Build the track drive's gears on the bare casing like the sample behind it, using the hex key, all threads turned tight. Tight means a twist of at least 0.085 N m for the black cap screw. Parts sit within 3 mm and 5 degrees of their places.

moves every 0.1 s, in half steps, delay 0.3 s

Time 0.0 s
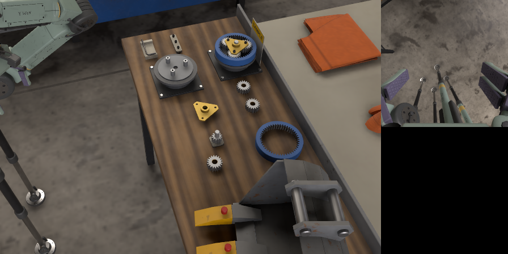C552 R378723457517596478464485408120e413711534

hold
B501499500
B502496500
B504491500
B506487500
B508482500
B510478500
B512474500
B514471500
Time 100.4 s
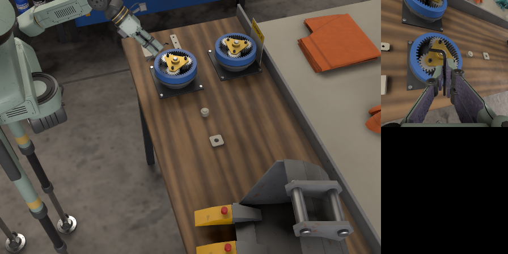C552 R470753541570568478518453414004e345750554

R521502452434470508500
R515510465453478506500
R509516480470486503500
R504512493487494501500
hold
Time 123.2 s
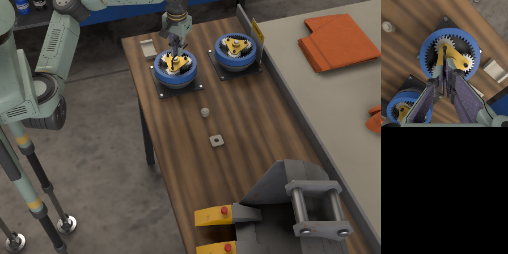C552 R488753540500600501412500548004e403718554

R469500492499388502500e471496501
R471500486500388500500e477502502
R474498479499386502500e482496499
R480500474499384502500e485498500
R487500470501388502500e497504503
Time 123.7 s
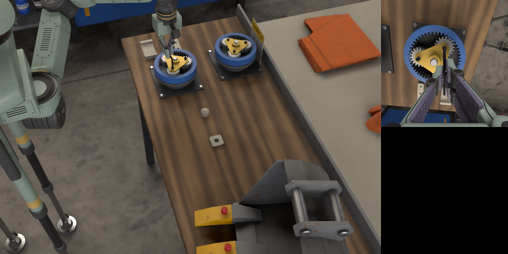C552 R479753539499600501414500449004e394715554

R492500469499388502500e498498499
R500500469500386500500e503494497
R504498468500386500500e513502499
R512500468500388500500e520506501
R520500472499388502500e525500498
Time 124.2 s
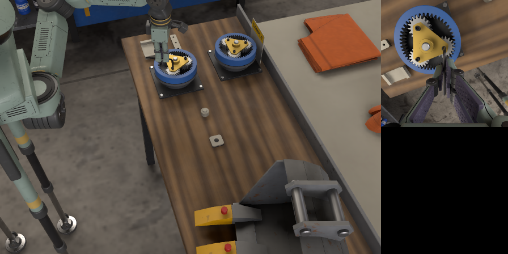C552 R475753532499600500502500400004e391714554

R524500477499388502500e528498497
R527500482500386500500e532506498
R530500489502386501500e530504497
R532500496500386500500e530502495
R532500502500388500500e525494492
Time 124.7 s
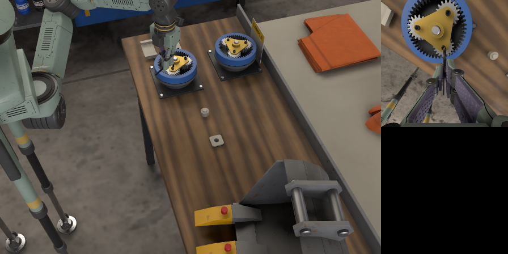C552 R480753525499600499587500450004e397714553

R530502510500386500500e524504496
R523500508502416501500e519506499
R509500504500460500500
hold
hold
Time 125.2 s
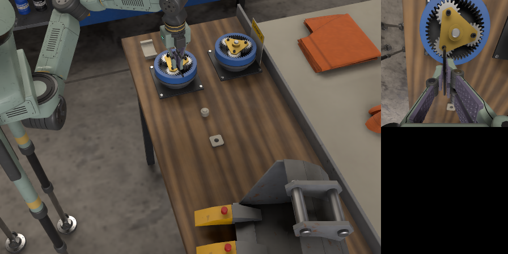C552 R488753525500600499588500548004e404715552

hold
R498504499
R498506499
R498508499
R500510500
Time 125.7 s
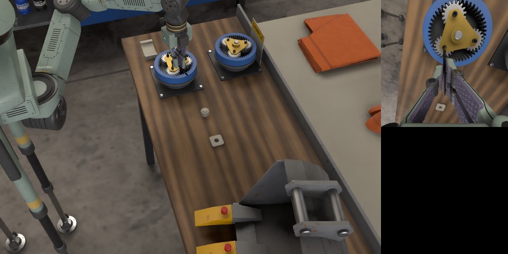C552 R488753525501600499583500556004e405715552

R498508499500508500500
R494504498500520500500
R487504495499550504500
R479502493500578506500
R472502495501600504500
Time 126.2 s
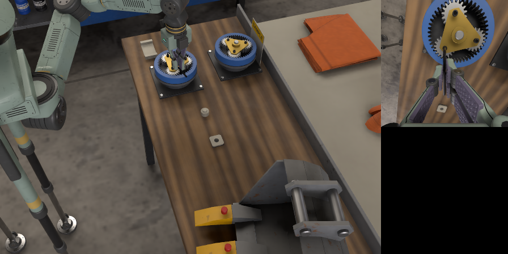C552 R488755525501600499585500553004e405716553

R467500502499610502500
R466500510499618502500e482524514
R469500517499618502500e469500506
R474500522500618500500e467500506
R478502527500618500500e467502506
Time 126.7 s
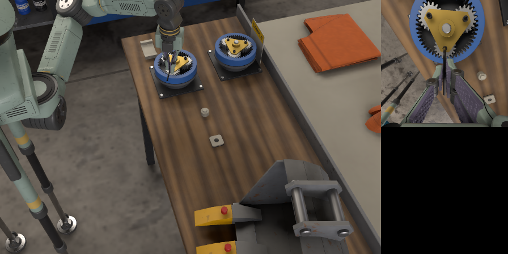C552 R482756524498600500599502485004e405723556

R486502531500616500500e479514509
R491500533502612501500e482508506
R499502535501612498500e486508505
R505500534501612498500e487504503
R515500531501610498500e492492498
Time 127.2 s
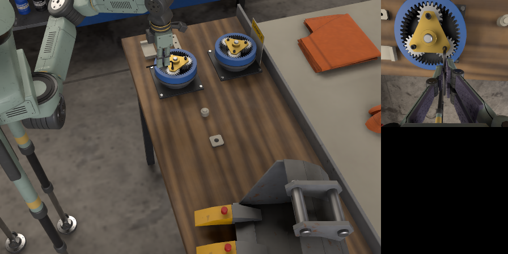C552 R475756529499600502533502406004e397725558

R520500528501610498500e502498499
R525500523501614498500e507496498
R530502518501616498500e515498498
R534500511501616496500e519496497
R536502505499616498500e526502496
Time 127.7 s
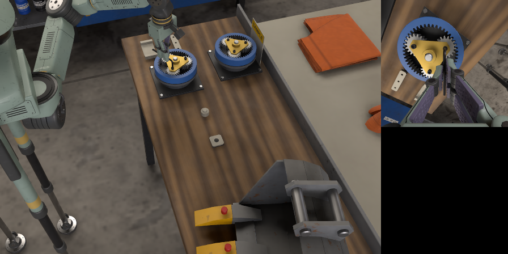C552 R478756538501600502429502430004e395726559

R536500497499616498500e528498495
R536500491499618498500e534506496
R532500481499618498500e529496493
R527500476499616498500e531502494
R522500471499618498500e524502494
